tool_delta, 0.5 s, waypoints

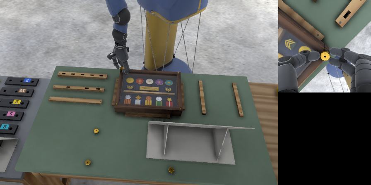R -92 1033 1012, 0 100 1, -53 -1 85, 24, tips 0 -24 159, 15 22 160, -15 22 160. Base. Camera 1094, 1 78 63, 100 -1 0

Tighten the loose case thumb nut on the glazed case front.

R499500500501500393501t500500500i500500500m500500500
